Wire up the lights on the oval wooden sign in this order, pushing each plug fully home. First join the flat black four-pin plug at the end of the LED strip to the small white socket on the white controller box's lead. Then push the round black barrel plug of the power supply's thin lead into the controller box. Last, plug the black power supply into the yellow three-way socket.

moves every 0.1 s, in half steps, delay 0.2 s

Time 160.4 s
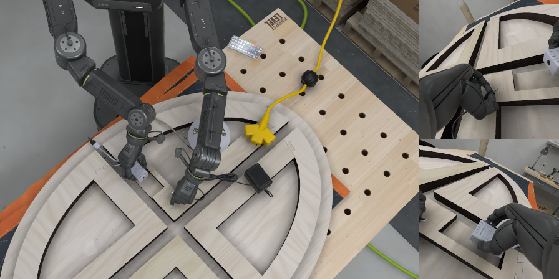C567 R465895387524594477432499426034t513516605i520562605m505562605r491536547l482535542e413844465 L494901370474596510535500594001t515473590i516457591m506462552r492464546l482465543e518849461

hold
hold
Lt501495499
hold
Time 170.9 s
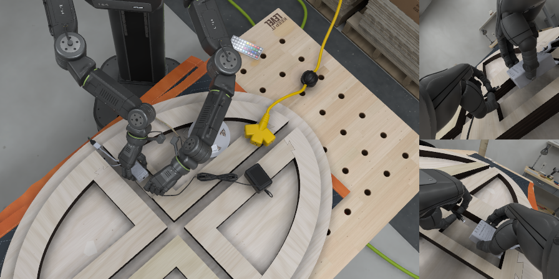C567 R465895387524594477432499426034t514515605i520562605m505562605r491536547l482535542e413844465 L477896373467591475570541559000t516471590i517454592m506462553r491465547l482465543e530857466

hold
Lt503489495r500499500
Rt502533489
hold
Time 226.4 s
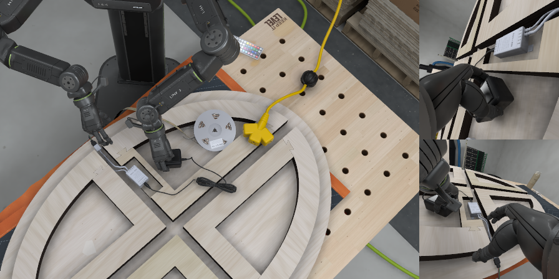C567 R440884417541591495508490401072t512497604i520581606m506581605r492534555l482533550e351846476 L484902401529596503488500599050t512493604i520431605m505431605r491464547l482465543e525825463

Lt500501500i499499500m500499500
Lt500501500i500498500m500498500
Lt500501500i500498500m500498500
Lt500505500i500494500m500495500r500501501l500500501
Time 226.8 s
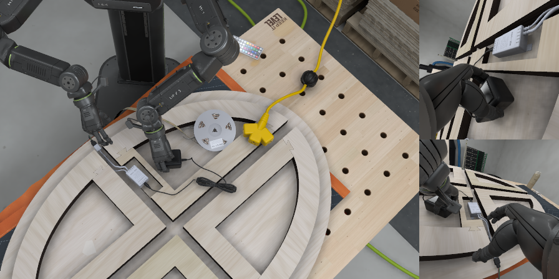C567 R440884417541591495508490401072t512497604i520581606m506581605r492534555l482533550e351846476 L484903401529596503488500599054t512496604i520429605m505429605r491464547l482465543e525826463

Lt501507500i500491500m500492500r500502503l500501503
Lt501505500i500493500r500501505
Lt500501500i500497500l501501504
Lt500499500r500500502l500500503
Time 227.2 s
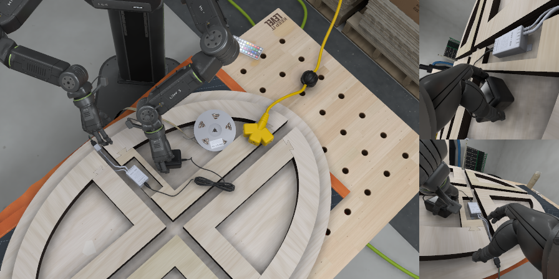C567 R440884417541591495508490401072t512497604i520581606m506581605r492534555l482533550e351846476 L484903401529596503488500599064t512500605i520423605m505424606r491465548l482466544e525826463

Lr500500502
Lt500499500
Lr500500502l500500501
hold
Lr500500502l501500501
hold
L500486504
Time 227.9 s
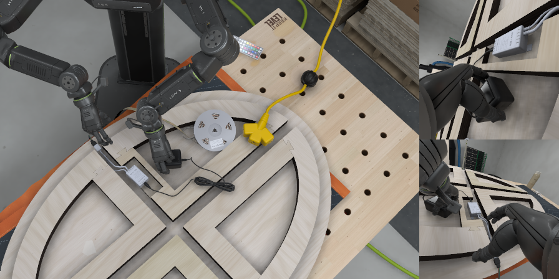C567 R440884417541591495508490401072t512497604i520581606m506581605r492534555l482533550e351846476 L484903401529596503488500599068t513501604i520420605m505420606r491466554l481466549e525826463

L500464504l500501501
L502440504e506466508
L508426504e509458512
L524420509498496502500t500498500i500501500
L549420514494488508500t500492501i500504501m500504500l501500499
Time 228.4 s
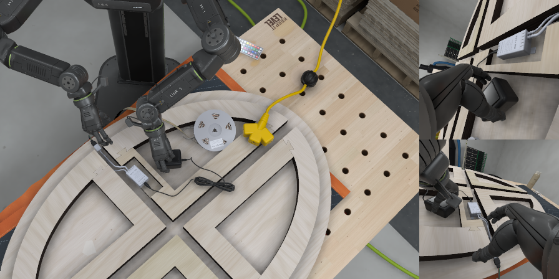C567 R440884417541591495508490401072t512497604i520581606m506581605r492534555l482533550e351846476 L485898401529596503488500599068t513501604i520420605m505420606r491466555l482467550e525823464

L575420522491482512500t500498500i500502500m500502500l501500500
L597426529489480512500t500495500i500502500m500502500
L602436535489480512500t500488500i499505500m500505500r500500498l500500498e589480564
L598452539487478513500t500498500i500502500r500501500l500500501e585490566
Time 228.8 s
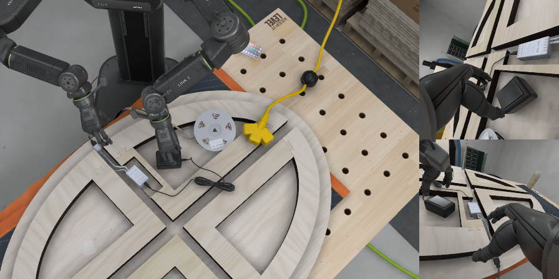C567 R440884417541591495508490401072t512497604i520581606m506581605r492534555l482533550e351846476 L491885402526597502483503598061t513496605i520423606m505423606r491466555l482467550e533816469

R512498497 L586468540487474515500t500498500i500503500m500505500r500500501l500500501e575498564
R533496488500500502500 L574482537485468519500i500502500m500504500l500500501
R561494475500500506500 L568488537483466519500
R588492464502500510500 L572492539481464521500i500503500
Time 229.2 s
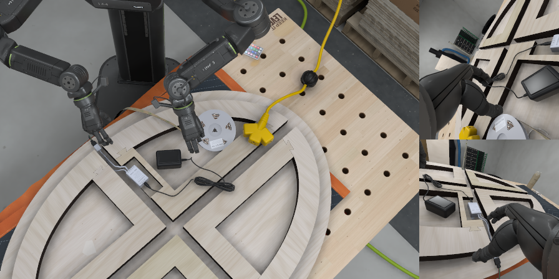C567 R440884417541591495508490401072t512497604i520581606m506581605r492534555l482533550e352846476 L506876407519598498472508596052t513491605i520426606m505427606r491466555l482467550e548814480

R604490457501500512500 L578496544481464521500t500501500i500498500
R612490455501498512500 L586496548479464521500t500490499i500504500m500506499r500500499l500500499
R606492459500498510500 L588496550479464521500t500500499i500501500m500501500r500501500l501500500
R596500464500500508500 L588496552481464521500t500494499i500503499m500503499r500500499
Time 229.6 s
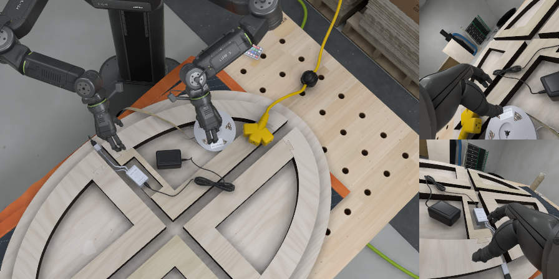C567 R453884412537593496509492401072t512497604i520581606m506581605r492534555l482533550e365845469 L519874414507599489451513586050t513492605i520428606m505430606r491466556l482467550e559818491

R581510472 L586496554481464521500t500504500m500497500r500500501
R569522477 L584496554481466521500
R559532481498500500500 L580496550481466521500
R553538484 L568498541481466521500t500502500
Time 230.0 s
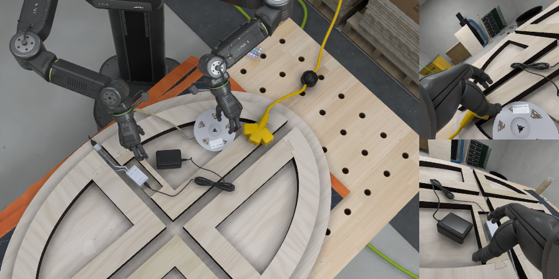C567 R470884405532595497510494401072t512497604i520581606m506581605r492534555l482533550e384843464 L534874422498597478432515572043t513487604i520431605m505433605r491466555l483467550e570826506

R541532490 L558502537481466519500
R522520495498500500500 L553504532483470517500r500500499
R508508498 L555510533487476513500
L559518533492482510500
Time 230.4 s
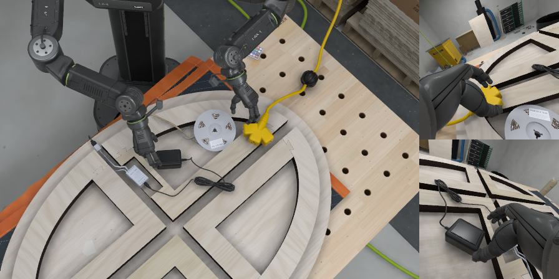C567 R479889402532595497510494401072t512497604i520581606m506581605r492534555l482533550e396846463 L545873428491594467419513558047t513490604i520431605m505430605r491466556l483467550e575836520

L563528533494488508500
L563540529494490506500
L561546527494490506500e500518550
L555550523494488506500e500506542
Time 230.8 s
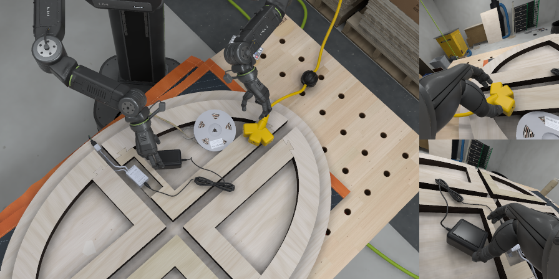C567 R481891401532595497510493401072t512497604i520581606m506581605r492534555l482533550e397847463 L555876433489591459411510545047t513491604i520431605m505430605r492466555l483467550e576842530

L543540518494490504500
L523522513
hold
L500500504
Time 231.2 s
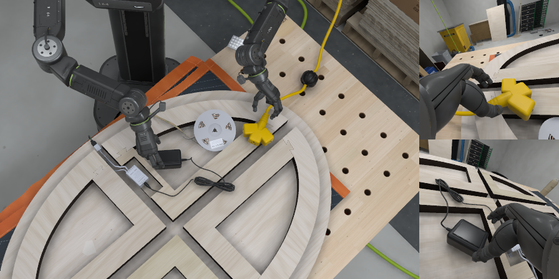C567 R481891401532595496510493401072t512497604i520581606m506581605r492534555l482533550e397847463 L566884437488588455408508539047t513491604i520431605m505430605r492466555l483467550e576845538

hold
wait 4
L496498502
hold
hold
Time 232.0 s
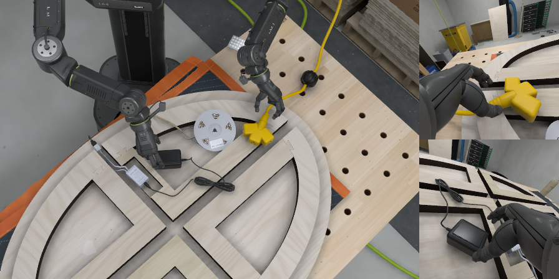C567 R481891401532595496510493401072t512497604i520581606m506581605r492534555l482533550e397847463 L567886438489588454408508538047t513491604i520431605m505430605r492466555l483467550e576845539

hold
R506514502500504500500t500502500i500498500m500498500 L496516498t500499500
R512530503500506500500t500506501 L496532494m500501500
R514538503500506500500t500502500 L496542492
R508536500 L496540492
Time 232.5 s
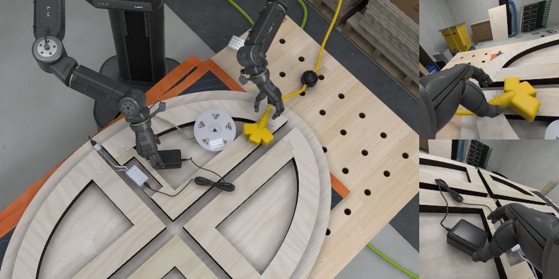C567 R481891401532595496510493401071t512497604i520581606m506581605r492534555l482533550e398847463 L567886437489588454408508538047t513491604i520431605m505430605r492466555l483467550e576845538

R504530502 L494532492
R500528502t500499500 L494526494
R500528504 L496522494
R500526502 L496520496
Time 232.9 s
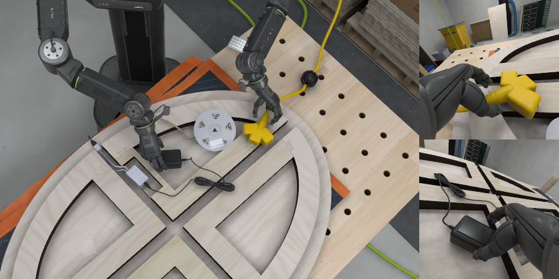C567 R483898401531595496507493400067t512500605i520579606m506580605r492534555l482533550e401850464 L567893435489588454408508538046t513490604i520431605m505431605r492466555l483467550e576844535

R500520502 L498514498
hold
hold
Rt500502500i500498500m500498500 Lt500497500i500503500m500503500
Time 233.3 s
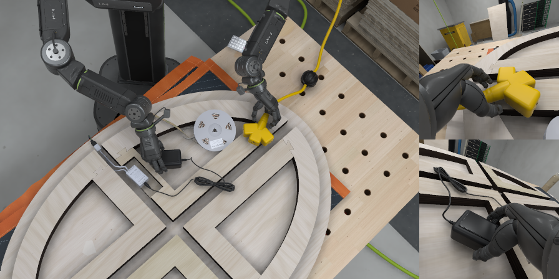C567 R483902401531595495507493400068t512499605i520579606m506580605r492534555l482533550e402852465 L566897434489588454408508538046t513490604i520431605m505431605r492466555l483467550e576843533

Rt500504500i500496500m500495500 Lt500495500i500505500m500505500
Ri500496500 Lt500495500
Rt500504500i500496500m500495500 Lt500496500i500504500m500505500
Rt500504500i500496500m500495500 Lt500496500i500504500m500505500
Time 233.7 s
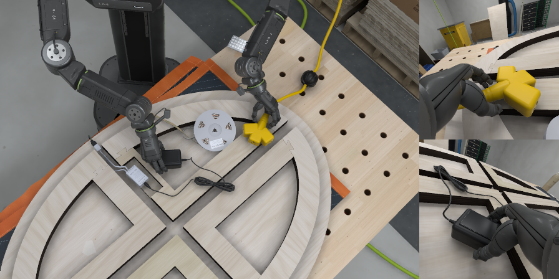C567 R483903401531595495507493400064t512501605i520577606m505578605r492534555l482533550e402853465 L566897434489588454408508538042t513488604i520433605m505434605r492466555l483467550e576843533

Rt500504500i500496500m500495500 Lt500496500i500504500m500505500
Rt500504500i500496500m500495500 Lt500496500i500504500m500505500
Rt500499500i500496500m500500499 Lt500496500i500504500m500505500
Rt500505500i500498500m500497499 L498498502t500496500i500504500m500505500
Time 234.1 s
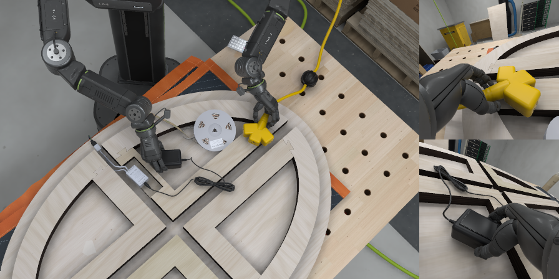C567 R483903401531595495507493400056t512505605i520573605m505572605r492534555l482533550e402853465 L566897434489588454408508538032t513484604i520438605m505439605r492466555l483467550e576843533

Rt501521498i499492499m500490498r500500498l501500498 Lt500501500i500504500m501500500
Rt502535493i499485498m499484497 Lt500494499i500502500m500503499
Rt503539491i498482498m499482496r500500497 Lt501480494i499508498m499509496r500500498l500500498
Rt503539490i498480497m499480495l501500498 Lt503467487i498514495m499515493
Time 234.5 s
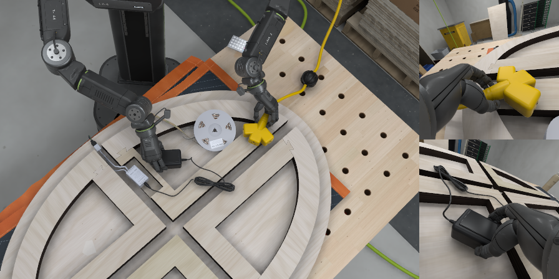C567 R483903401531595496507493400052t512506605i520571605m505570605r492534555l482533550e402853465 L566897434489588454408508538026t513481605i520442605m505443606r492466555l483467550e576843533

Rr500500498 Lt504465484i498517494m499517492r500500497l500500498
Rm500480495r500500498l500500498 Li498518494m500518492l501500498
Rt503539489r500500498l500500498 Lr500500498
Lt503468485r500500498l501500498
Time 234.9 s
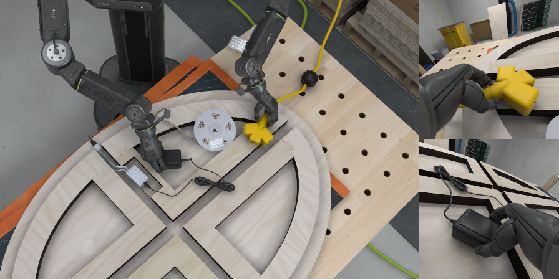C567 R483903401531595496507493400050t512507605i519570605m505570605r492534552l483533547e402853465 L566898434489588454408508538021t513477604i519443605m505445604r492466553l482467548e576843532

Rr500500498l500500498 Lr500500498l500500498
hold
L498496502500500500500m497516493r500500498l500500498
Rr500501498l500501499
hold
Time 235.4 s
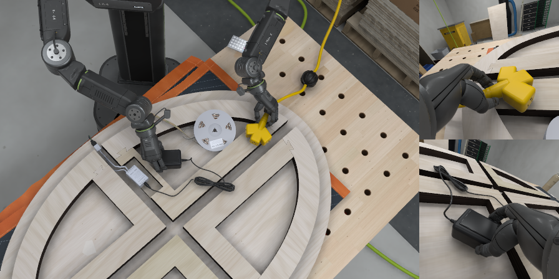C567 R483903401531595496507493400050t513508605i519570605m505570605r492533549l482533544e402853465 L566898434489588454408508538017t514476603i519445605m508446604r492466550l482467545e576843532

R498490502 L498492502r500499498l500499499
R498476502 L498484502
R498462504 L496476502
R498456506500500498500r499501499l500501499 L494470504
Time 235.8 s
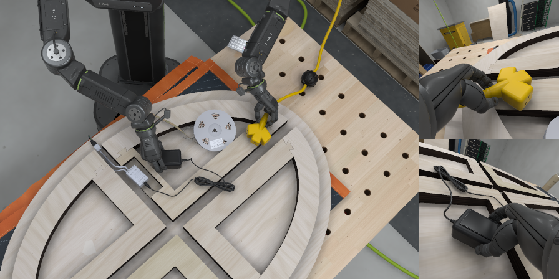C567 R483902401531595496507493400050t513508605i519570605m505570605r492534548l482534544e402853465 L566897434489588454408508538016t513475603i519446605m506447604r492466548l482467544e576843532

R502440508500500492500 L492468504498504502500
R507418512503498484500 L492468504494514506500
R517404521505496478500 L488464503491522512500
R529402529505494472500 L484458505487528513500
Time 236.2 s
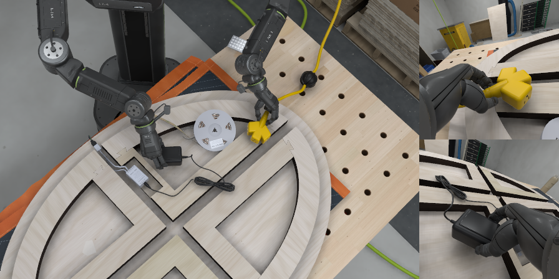C567 R484896401533594496507493400050t512508605i519570605m505570605r491535547l482535543e401849464 L566893434488588454408508538015t512474603i519446604m506447604r492466548l482466543e576843534

R532420534507492468500 L480456505487532515500
R531442529508492460500 L476462505485532515500
R527462525510492456500 L474470503487532515500
R525472523510490452500t502538489i499480497r500501500 L474480503487532515500
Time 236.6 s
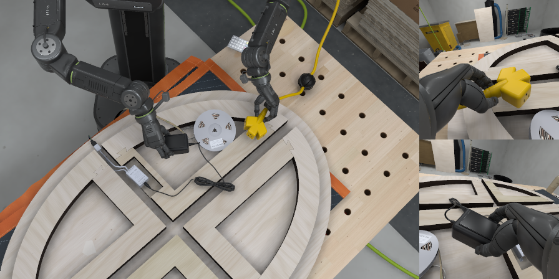C567 R489881405546589499509495401050t512508605i519570605m505570605r491535547l482535543e398845463 L563887434475584452414504551015t513474603i519446604m506447604r492466548l482466543e576845540

R527476525510490452500 L476486503487530515500
R533474530508490452500 L478488503487530513500
R537474532508492452500e498550510 L476490503487530513500
R538472534508492452500e503554512 L476492503487530513500
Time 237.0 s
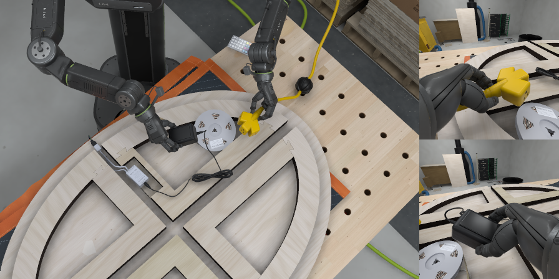C567 R494875409567574507513498401050t512508605i520570605m505570605r491536547l482535543e394849464 L559884434459578452424500565015t514474603i519446604m506448604r492466548l482466543e575846545

R538472534510492452500 L472494503487530515500
R538472534510490452500 L472492503487530515500
R540474534510490452500 L470492503487530513500t501471486m499512494r500499499l500499499
R540474534508490452500 L470492503487528513500
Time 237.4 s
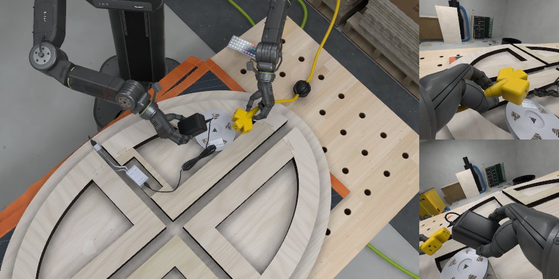C567 R503869415585550515518499402050t511507604i520570605m505570605r491536547l482535543e394857465 L554882434443569456439499579014t515474603i519446604m506449604r492466548l482466543e575845547

R540474534508492454500 L472494501487528513500
R537476532508492458500 L472494501487526513500
R527482523508494466500t505538490 L478494501489522512500
L484492501
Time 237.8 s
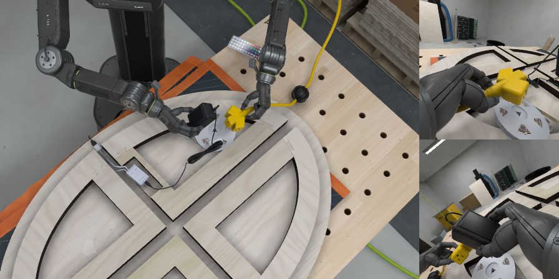C567 R510864421594525522523499403050t510507604i520570605m505570605r491536547l482535543e397865468 L549882435431562462452501588014t515475603i519446604m506449603r492465547l482465543e575845546

R504494508 Lt500470486i499515494m499511496r499499500
hold
hold
L496498504500502500500
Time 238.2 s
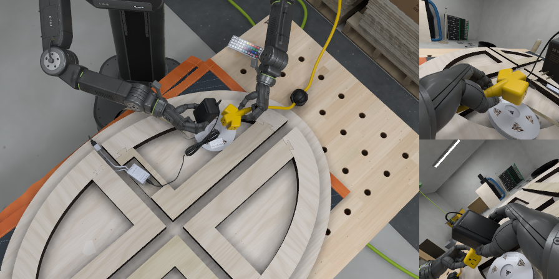C567 R513862423596514525525499403050t511507605i520570605m505570605r491536547l482535543e399868469 L547881434426557465459502591014t515475603i519446604m505449603r492464547l482465542e575847545

Rt505539489
hold
hold
Lt499470486m499510496
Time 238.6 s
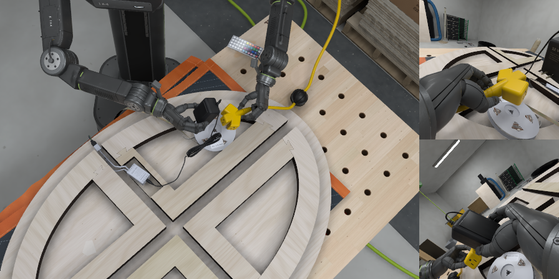C567 R513862423596514525525499403050t511507605i520570605m505570605r491536547l482535543e399868469 L547881435426558465459502591014t515474603i519446604m505449604r491464547l482465542e575847545

hold
R498496506
L496496504
hold
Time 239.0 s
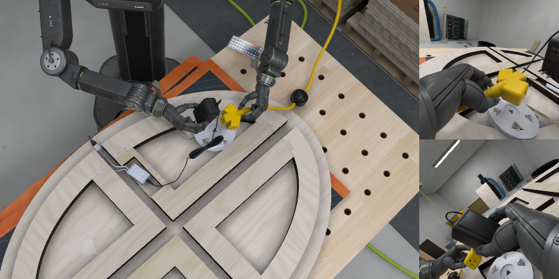C567 R513862423596514525525499403050t512507605i520570605m505570605r491536547l482535543e399868469 L547881435426558466459502591014t514474603i519446604m504449604r491464547l482465542e575847545

hold
L496496504498502500500
Lt499471486m501510496
hold
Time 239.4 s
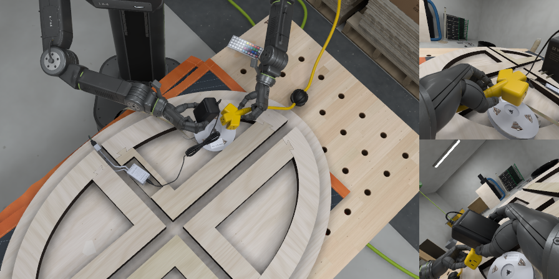C567 R513862423596514525525499403050t512507605i520570605m505570605r491536547l482535543e399868469 L546881435426558465459502591014t514474603i519446604m504449604r491464547l482465542e575847545

hold
hold
hold
hold
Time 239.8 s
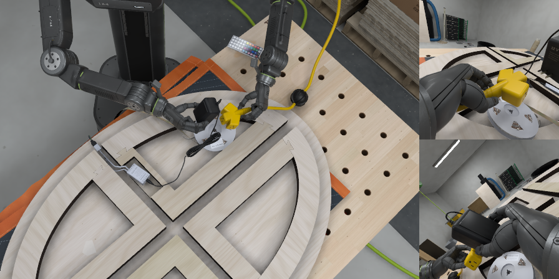C567 R513862423596514525525499403050t512507605i520570605m505570605r491536547l482535543e399868469 L546881435426557466459502591014t513475603i519446604m505449604r491464547l482465542e575847546

hold
Rt506539489
hold
hold
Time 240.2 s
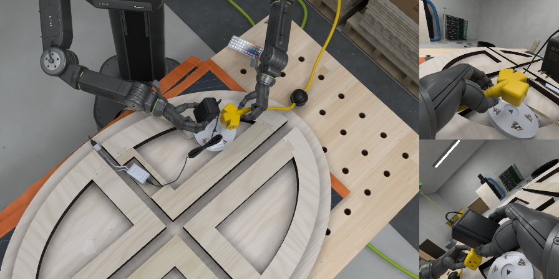C567 R513862423596514525525499403050t512507605i520570605m505570605r491536547l482535543e399868469 L546881435426557466459502591014t513475603i519446604m505449604r491464547l482465542e575847546

hold
hold
Rt502539489
hold
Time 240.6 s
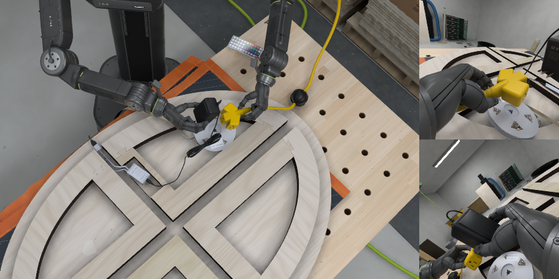C567 R513862423596514525525499403050t514507605i520570605m505569605r491536547l482535543e399868469 L546881435426557466459502591014t513475603i519446604m505449604r491464547l482465542e575847546

hold
hold
hold
hold
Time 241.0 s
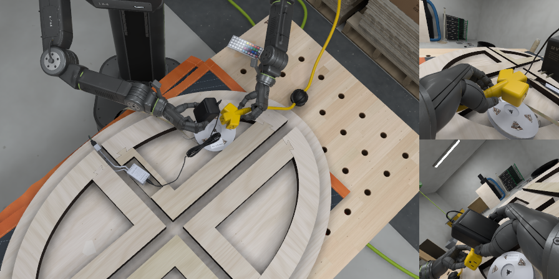C567 R513862423596514525525499403050t514507605i520570605m505569605r491536547l482535543e399868469 L546881435426557466459502591014t513475603i519446604m505449604r491464547l482465542e575847546

hold
Lt498471486i499515494m500510496
hold
Rt501539489
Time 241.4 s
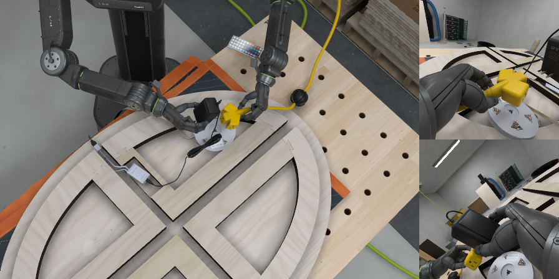C567 R513862423596514525525499403050t514507605i520570605m505569605r491536547l482535543e399868469 L546881435426557466459502591014t513475603i519446604m505449604r491464547l482465542e575847546

hold
hold
hold
hold
